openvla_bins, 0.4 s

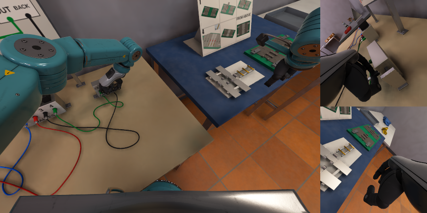R 376 -80 432, 0 56 83, 86 -43 29, 11, tips 18 29 106, 18 65 108, 6 44 74. L -221 -67 606, -8 55 83, 83 -43 37, 0, tips 18 -37 105, 19 -57 107, 7 -45 63. Base. Head -1 56. Camera 493, 0 -56 -83

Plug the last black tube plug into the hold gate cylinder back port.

128 128 128 128 128 128 29 128 128 128 128 128 128 128 128 128 124 122 131 128 124 121 1 128 128 128 128 128 128 128 128 128 128 128 128 128 128
